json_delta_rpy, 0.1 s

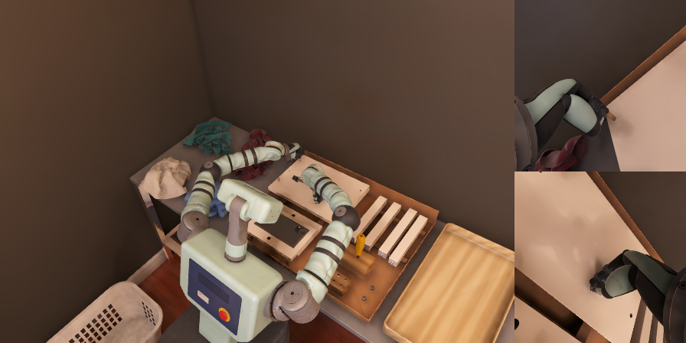R 626 47 81, -26 0 -97, 97 0 -26, 0, tips 11 33 104, 18 39 104, 4 40 105. L 789 261 98, 33 -9 -94, -94 -2 -33, 0, tips 18 -37 67, 14 -40 104, 5 -36 63. Base. Camera -332 -604 1373, 50 52 -69, 65 -75 -9

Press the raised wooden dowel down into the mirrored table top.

{"left": {"position": {"x": -0.3, "y": 0.3, "z": -1.5}}}
